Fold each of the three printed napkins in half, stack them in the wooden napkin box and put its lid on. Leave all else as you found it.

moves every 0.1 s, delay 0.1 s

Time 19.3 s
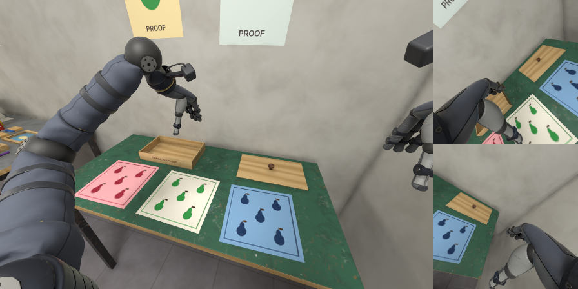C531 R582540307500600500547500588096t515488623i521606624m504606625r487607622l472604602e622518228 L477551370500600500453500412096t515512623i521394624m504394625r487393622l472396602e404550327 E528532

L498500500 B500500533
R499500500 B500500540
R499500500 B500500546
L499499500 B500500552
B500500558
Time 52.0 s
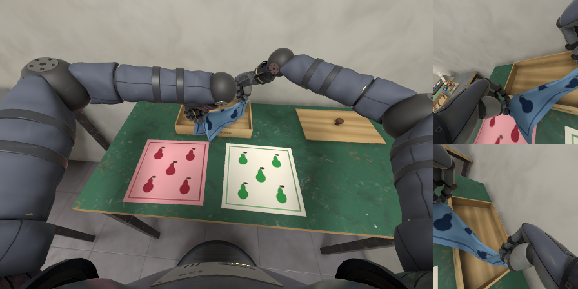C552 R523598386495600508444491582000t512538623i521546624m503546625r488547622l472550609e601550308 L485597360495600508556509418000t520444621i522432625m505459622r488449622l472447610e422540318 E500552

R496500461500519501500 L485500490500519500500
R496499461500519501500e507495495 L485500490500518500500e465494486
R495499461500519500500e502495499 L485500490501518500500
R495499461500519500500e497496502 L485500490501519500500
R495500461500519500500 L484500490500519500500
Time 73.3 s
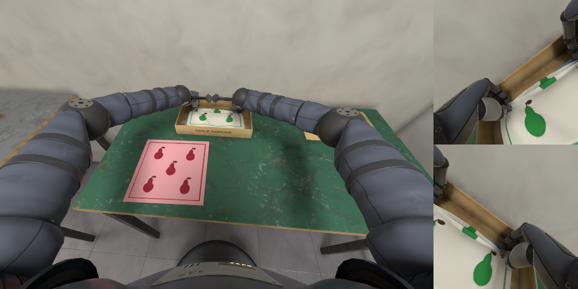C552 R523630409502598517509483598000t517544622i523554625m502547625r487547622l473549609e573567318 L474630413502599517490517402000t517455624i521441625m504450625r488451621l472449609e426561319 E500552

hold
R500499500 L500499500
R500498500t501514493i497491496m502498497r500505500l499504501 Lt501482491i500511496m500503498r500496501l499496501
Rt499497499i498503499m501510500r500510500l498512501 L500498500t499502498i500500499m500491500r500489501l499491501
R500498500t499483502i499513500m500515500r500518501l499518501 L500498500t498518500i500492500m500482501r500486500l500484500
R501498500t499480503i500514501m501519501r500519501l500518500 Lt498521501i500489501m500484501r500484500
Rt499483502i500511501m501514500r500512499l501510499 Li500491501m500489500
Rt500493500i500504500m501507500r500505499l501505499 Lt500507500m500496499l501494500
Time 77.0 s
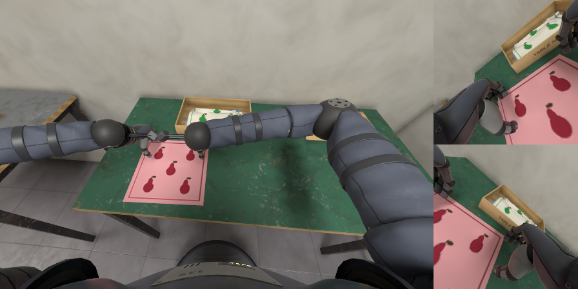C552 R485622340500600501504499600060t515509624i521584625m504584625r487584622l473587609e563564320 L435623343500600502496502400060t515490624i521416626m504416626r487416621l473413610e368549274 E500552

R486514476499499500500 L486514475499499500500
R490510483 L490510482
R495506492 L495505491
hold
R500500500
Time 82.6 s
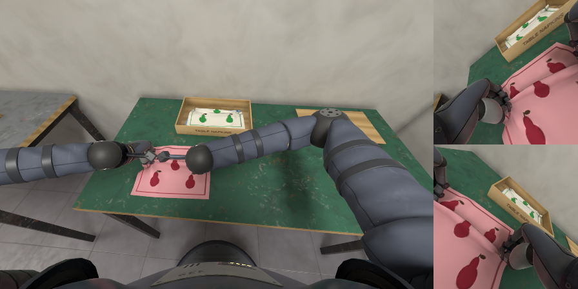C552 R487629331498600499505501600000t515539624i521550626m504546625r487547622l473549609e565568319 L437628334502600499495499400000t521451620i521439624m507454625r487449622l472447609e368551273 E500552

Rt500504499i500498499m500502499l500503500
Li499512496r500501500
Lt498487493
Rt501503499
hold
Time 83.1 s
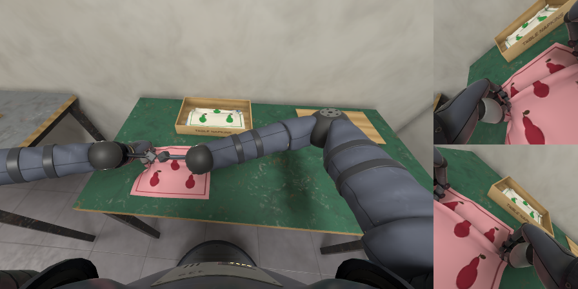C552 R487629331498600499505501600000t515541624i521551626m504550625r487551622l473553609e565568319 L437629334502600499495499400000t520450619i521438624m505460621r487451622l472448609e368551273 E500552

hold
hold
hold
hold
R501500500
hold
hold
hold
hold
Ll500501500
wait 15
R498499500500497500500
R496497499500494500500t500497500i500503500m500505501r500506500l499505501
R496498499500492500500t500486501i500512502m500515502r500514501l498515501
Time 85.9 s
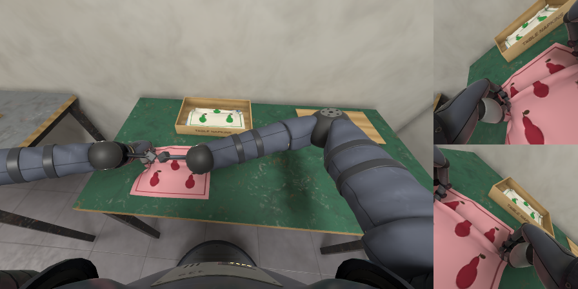C552 R486628331498600499501501600000t515540624i521552626m504551625r487552622l472554609e566567319 L437629334502600499495499400000t520450619i521438624m505460621r487451622l472449609e368552273 E500552

R496499499501492499500t500478500i501521500m500524501r500524501l500524500
R495500500501493499500t500480500i500520500m500518500r501517500
R495499499500493500500i500514499m500513499r501508499l501511499
R495500499r500505499
R496500499l500502500
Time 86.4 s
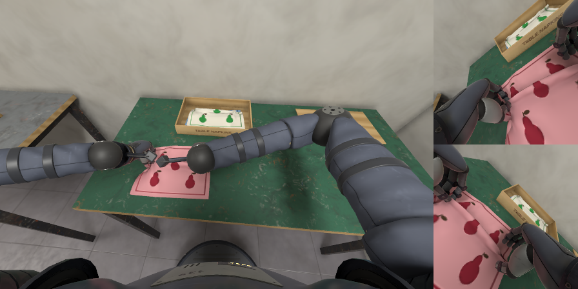C552 R484628331499600500489500599044t515517624i521576626m504576625r488574622l472578609e566566319 L437629334502600499495499400000t520450619i521438624m505460621r487451622l472449609e368552273 E500552

hold
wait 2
R500500500
R500503500 L500501500
R500506500 L500503500
R500509500 L500507500
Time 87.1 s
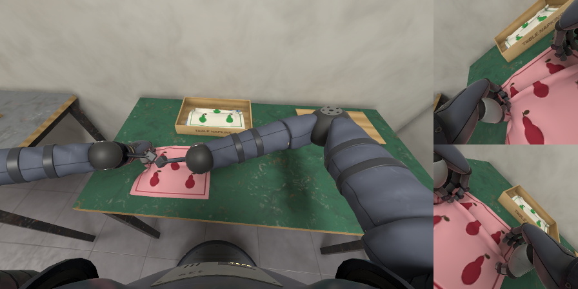C552 R483629331499600500489500599045t515517624i521576626m504577625r487577622l472579609e565567319 L437629334502600499495499400000t520450619i521438624m505460621r487451622l472449609e368552273 E500552

R500510500 L500509499
R500510500 L500508499
R500509500e499501500 L500506500
R500507500
R500505500
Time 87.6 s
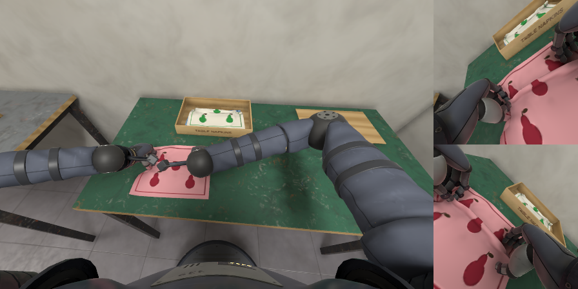C552 R483634331499600500489500599045t515517624i521576626m504577625r487577622l472579609e565569319 L437633334502600499495499400000t520450619i521438624m505460621r487451622l472449609e369553274 E500552

R500504499500499500500 L500500500
hold
Ri500501499
hold
hold
R500504500t500501500r500499500
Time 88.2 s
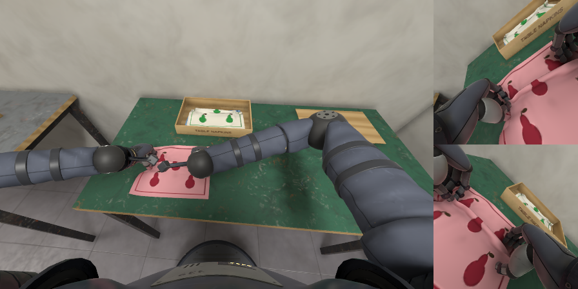C551 R483634331499600500488500599045t515517624i521577625m504577625r487577622l472579609e565569319 L437633334502600499495499400000t520450619i521438624m505460621r487451622l472449609e369553274 E500552

R496504500t500505500i500496500m500495500r500495500l500496500 L496500501
R492504500 L491500501
R489504500r500494500l500496500 L489500501
R488504500i500497500m500496500r500494500l500496500 L489500501
R488504500500500501500t506506500i500497500m500496500r500494500l501496500 L490501501
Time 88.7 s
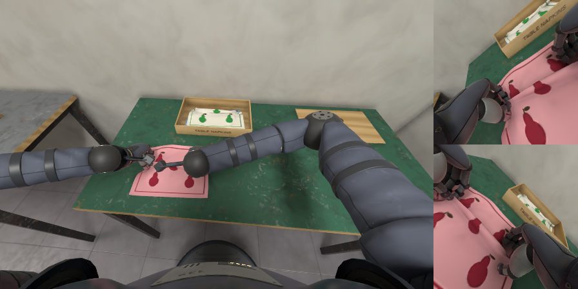C551 R480634331499600500488500599040t509517624i521573625m504572625r487571622l472575609e562570319 L434633334502600499495500400000t520450619i521438624m505460621r487451622l472449609e367553272 E500552

R490503500i500497501m500496501r500494500l501495500 L492501501
R497503500t506506501i500497501m500496501r500494500l500495500 L498500501
R503504500i500496500m501496500r500494500l500495500 L504500500
R508504499t503506500i500495500m501495500r500494500l500495500 L509500500
R511504499t502508500i500494500m500495500r500494500l500494500 L510500500
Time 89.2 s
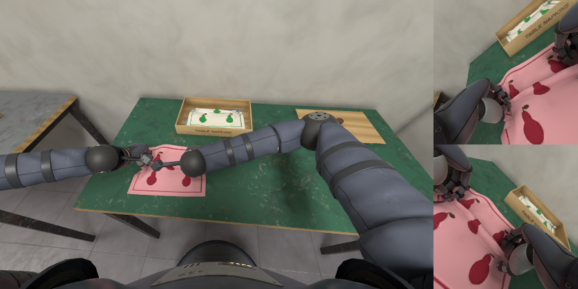C551 R479634331498600500488500599028t516522625i521567625m504565625r487560622l472567610e562570319 L434633334502600499495500400000t520450619i521438624m505460621r487451622l472449609e367553271 E500552

R512504500i500495500m500495500r500494500l500494500 L510500500
R511504500t497507500i500494500m500495500r500494500l500494500 L509500500
R505504501t496507499i500494500m500495500r500494500l500494500 L503500500
R498504502t495507499i500494500m500495500r500494499l500494500e495499501 L495500501
R493504502t495503499i500494500m500495500r500494499l500494500e491499501 L490501501
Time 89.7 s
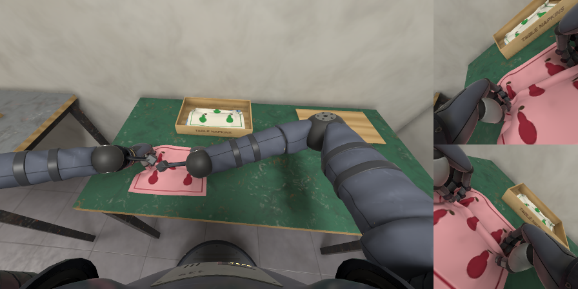C551 R481634331498600499488500599015t518527625i521558626m504557625r487551622l472557610e563570319 L435632334502600499495500400000t520450619i521438624m505460621r487451622l472449609e368553272 E500552

R491504502i500493500m500495500l500494500 L489501501
R491504502i500494499m500495500l500494499 L490501501
R491503501500500500500i500493499m500495500 L492501501
R495501501i500495499m500495500
R499497500t504510499i500498500m500499500 L500500501
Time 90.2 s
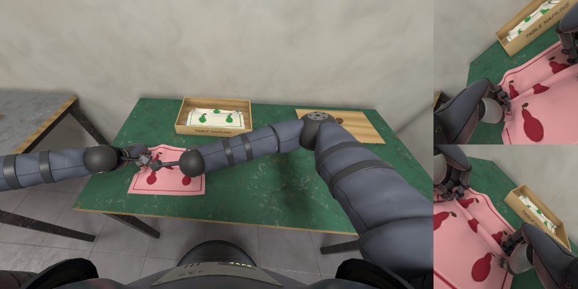C552 R477634331499600499488501599005t513528624i521549625m504549625r487547621l472549609e560570319 L431633334502600499495499400000t520450619i521438624m505460621r487451622l472449609e366553268 E500552

R500493500t504520495i499493497m500497498 L501496500
R501489500t504529489i498487494m500494496 L502491500
R501489499t504529488i498485493m501493496 L501489500
R500491500 L500490500
R500495500m501492497 L500494500
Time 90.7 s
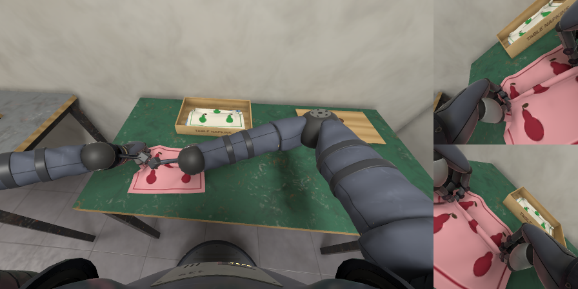C552 R477630331498600499488500599000t514539623i523549625m505548625r487547621l472549609e560568319 L432629334502600499495500400000t520450619i521438624m505460621r487451622l472449609e366552267 E500552

R500498500t504526488i496483492m500491496 L500498500
L500500500
Rt505527488
Rm501491496
hold
hold
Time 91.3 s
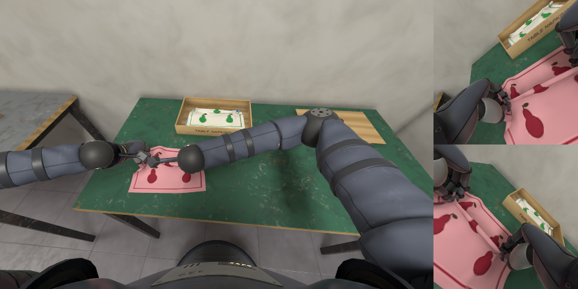C552 R477629331498600499488500599000t514539623i522549625m506548625r487547621l472549609e560568319 L432629334502600499495499400000t520450619i521438624m505460621r487451622l472449609e366552267 E500552

hold
hold
hold
R500494500 L500495500
R500488501501500499500e498491502 L500489501501500501500
R500481502e498486503 L501481502
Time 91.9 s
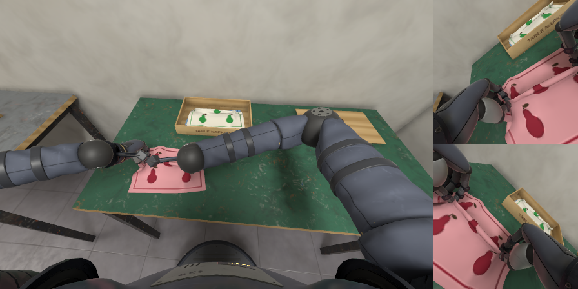C552 R477627331499600500488500599000t515538624i522549625m507548625r487547621l472549609e560566320 L432627334502600500495500400000t520450619i521438624m505460621r487451622l472449609e366551267 E500552

R500475502502500499500e499485503 L501475502502500501500e499491497
R501469503503500500500e501481503 L501469503503500501500
R501465504503500500500 L501466504503500501500
R503462504503500500500 L503463505503501500500
R506462505503501500500 L506462507503501500500
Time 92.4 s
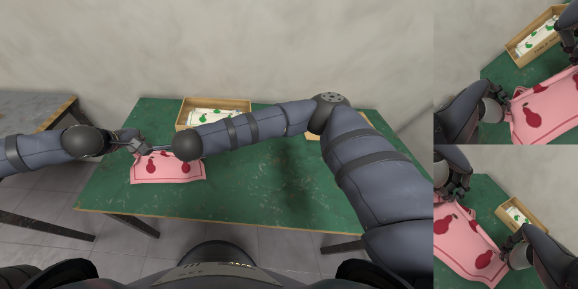C552 R478610333499600505488495599000t515538624i522549625m507548625r487547621l472549609e561556321 L432610336500600505495505400000t520450619i521438624m505460621r487451622l472449609e365547264 E500552

R515466508503502500500 L515466510503501500500
R525472510503502500500 L525472513503502500500
R537482513503501500500e537486495 L537482515502502500500e518485539
R545491514502501500500e546491491 L546491515502501500500e526485549
R549497514502501500500e551496487 L550497515502500500500e530488551
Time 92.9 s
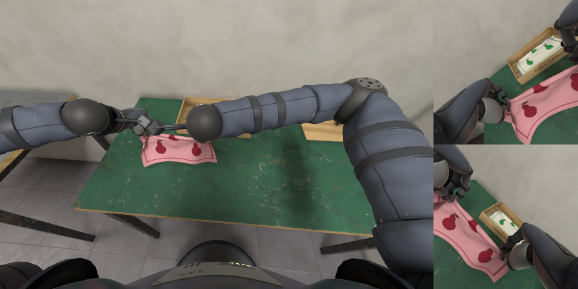C552 R493597339499599510491490599000t515538624i522548625m507548625r487547621l472549609e576549319 L447597343501600509492510401000t520450619i521438624m505460621r487451622l472449609e372540279 E500552

R550501515502500500500e552500484 L549501515503500500500e535493549
R545504518502500500500e547501481 L544504518
R537505521502500500500 L537505521502500500500
R527506521 L527505521502500499500
R517505517501500500500 L517505517
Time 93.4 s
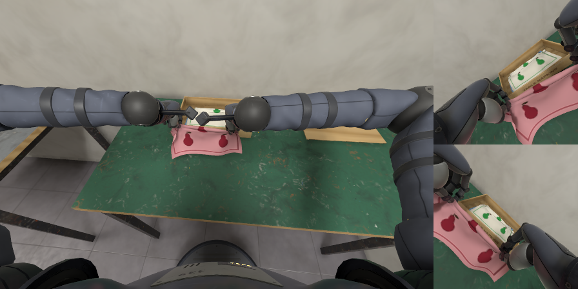C552 R513598348499599513491487599000t515538624i522548625m507548625r487547621l472549609e595549311 L467598352500599513492513401000t520450619i521438624m505460621r487451622l472449609e386538298 E500552

R508503509 L508503509
L502501502501500500500
hold
hold
hold
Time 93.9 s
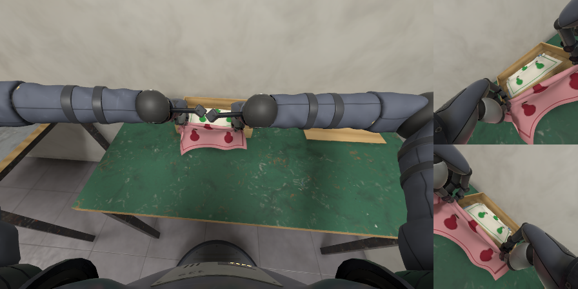C552 R516599351499599514491486599000t515538624i522548625m507548625r487547621l472549609e600550309 L471599355501599514493514401000t520450619i521438624m505460621r487451622l472449609e391539302 E500552

hold
hold
hold
hold
hold
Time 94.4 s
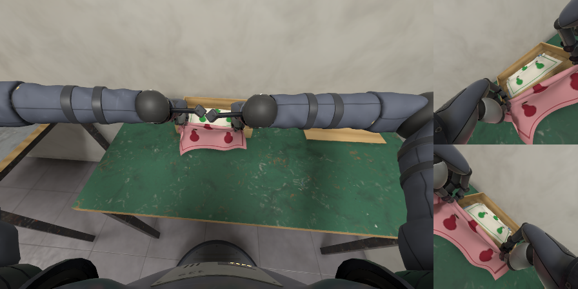C552 R516599351499599514491486599000t515538624i522548625m507548625r487547621l472549609e600550309 L471599355501599514492514401000t520450619i521438624m505460621r487451622l472449609e391539302 E500552

R500504508 L500504508
R501508516 L500508517
R502513526500501500500 L501513527500501500500
R503516533501501500500e495506503 L503516534e511506510
R503517538e493504504 L504516539501501500500e517505513
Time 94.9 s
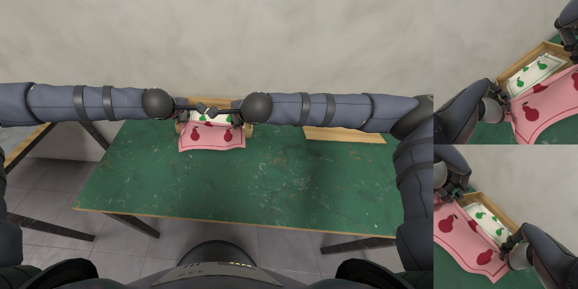C552 R517605361499599514492486599000t515538624i522548625m507548625r487547621l472549609e598553310 L471605366501599514492514401000t520450619i521438624m505460621r487451622l472449609e395542305 E500552

R504514540502500500500 L504515540
R504513539 L504513540502500500500
R504512539502500501500 L504512539
R504512538502500501500 L504511538502500499500
R504511537e487505506 L504511537502500499500e521507512
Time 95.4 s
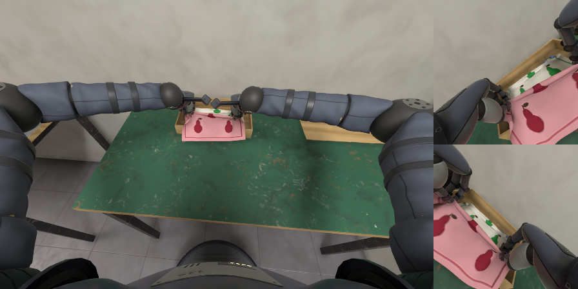C552 R519612382499599516492484598000t515538624i522548625m507548625r487547621l472549609e593557312 L473612387501599515491515402000t520450619i521438624m505460621r487451622l472449609e405547312 E500552

R503511534e486504506 L504511534502500500500
R503511532502500500500e485506506 L503511532
R503512529e486506505 L503512529
R503512527 L503512527
R502512524 L503513523
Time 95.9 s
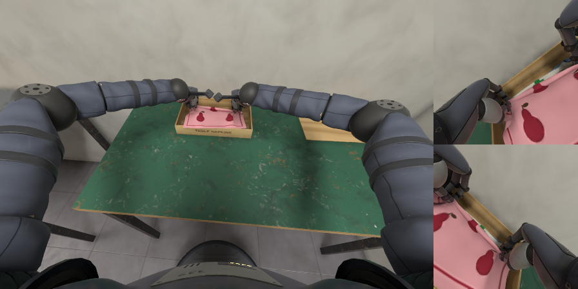C552 R521618397499599517492483598000t515538624i522548625m507548625r487547621l472549609e587559315 L475618402501599516491516402000t520450619i521438624m505460621r487451622l472449609e414550316 E500552

R502512521 L502512521
R502512518 L502513518
R502513515 L502513516
R501514512 L501513513
R500513509 L501512510
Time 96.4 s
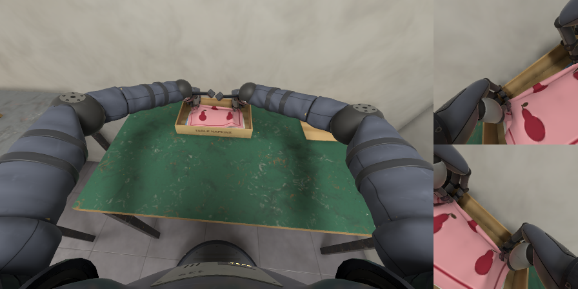C552 R522626408499599517492483598000t515538624i522548625m507548625r487547621l472549609e577564317 L476625413501599517491517402000t520450619i521438624m505460621r487451622l472449609e426558319 E500552

R501510506 L501511505
R500507503 L500507503
R500503501 L500504501
R500501500 L500501500
hold
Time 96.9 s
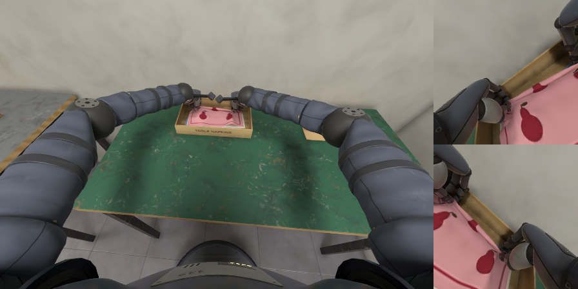C552 R522629410499598518492482598000t515538624i522548625m507548625r487547621l472549609e575566317 L476629415502599517491517402000t520450619i521438624m505460621r487451622l472449609e429561319 E500552

hold
R500499500 Lt499488494
Rt503518492i498492496m497497497r500506501l499505501 L500498500t498496498i500508498m499494502r500495500l500495501
R500498500t501501498i499509501m498509499r500511501l499513501 Lt496512503i500500499m499482504r500486501l499488501
R500497500t501488501i500518501m498519501r499520501l500519501 L500498500t495524505i500495501m499478504r500484500l500485500
Rt501485502i499518501m499517501r500516500l501514500 Lt496526505i500493501m500476502r501489499l501485499
Ri500513500m499513501 L500499500t498517503m500486501r500492499l501491499
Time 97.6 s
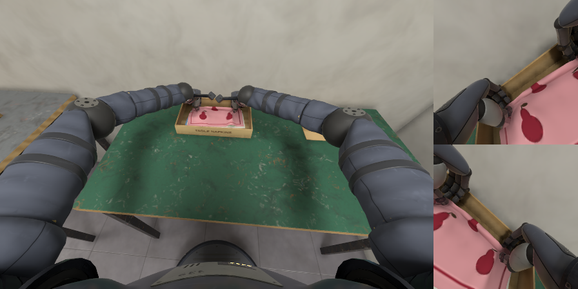C552 R522628410499598518492482598019t515530624i521564626m504564626r487565622l471567610e575566317 L476628415501599517491517402019t515470624i521434625m504438625r488435622l472434609e429561320 E500552

Rt500495500i500505499m500505499r501504499l501504499 Lt500506501i500498500
Ri500501499m500502500 Lm500499500
Rr500501500 Lt500499500l500499500
Rl500501500
hold
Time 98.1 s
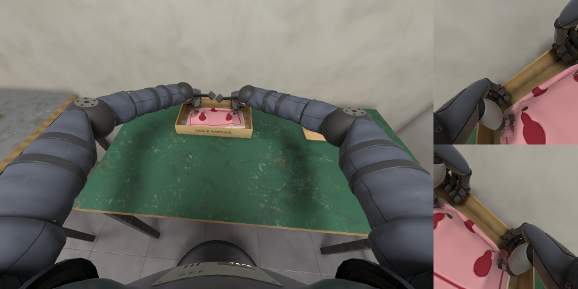C552 R522628410499598518492482598029t515525624i521569625m504569626r487569622l472571609e575566317 L476628415501599517491517402029t515475625i521432625m504431625r487431621l472429609e429561320 E500552

hold
R500495498t500493500i500507500m500507499r500507500l500508500 L500495497t500506500i500493500m500493500r500494500l500494500
R500489495499501500500t500487500i500513500m500513499r500512500l501511500 L499489495t500513500i500487500m500487500r500488500l501490500
R501481491498503500500m500511500r500512500e508486500 L497480492499500500500r500488500e487483499
R501475488497506500500l500506500 L496474489497500500500r500493500l500494500
R506471487496510500500 L493470486495501500500l499496500
R513472487494512500500 L491471483494502500500
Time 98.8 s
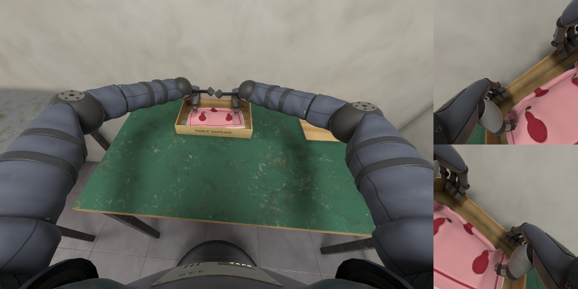C552 R522620406500599515499485599054t515513624i521581625m504581625r487582622l473583609e579560317 L475620411501599514491514401054t515487625i521419625m504419625r487418621l473418609e422553319 E500552

R525479489494510500500l500501500 L485476480496503501500
R537488491496508500500 L481482476497505501500
R548495493497506500500e532493488 L478488473498505500500e464486485
R554498495498504500500e535493484 L477490472499505500500
R556499496498503501500e534496483 L475492471499505500500
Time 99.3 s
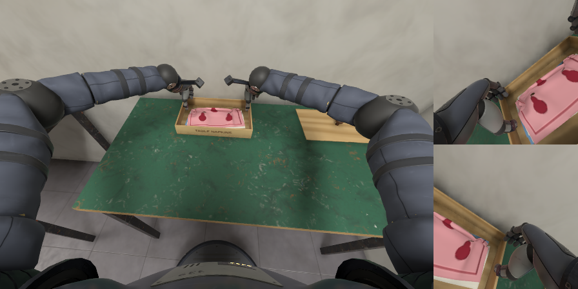C552 R541612401501600507514493599055t515512624i521581625m504581625r487583622l472585609e593555312 L466609398501600509484509402055t515488625i521419625m504418625r487418621l472416609e405545312 E500552

R555500495498503501500e532498482 L475492472499506500500
R555500495499504500500e530499481 L475492472500506500500
R555499496499504500500e527498481 L475492472500506500500
R555500495499503500500e525499481 L475492471499505500500
R556500495499503500500e523500481 L476492471499505500500
